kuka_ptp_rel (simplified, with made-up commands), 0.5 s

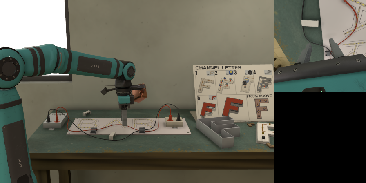R joints 41 -9 113 0 76 44, 434 -329 66, 0 0 -100, 100 8 0, 52. Camera -915 -343 533, 97 -3 -24, -3 -100 0

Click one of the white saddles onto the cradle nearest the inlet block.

PTP_REL {A1 -2.10, A2 -3.39, A3 3.75, A4 0.16, A5 -0.38, A6 12.95}
GRIP(68.0)
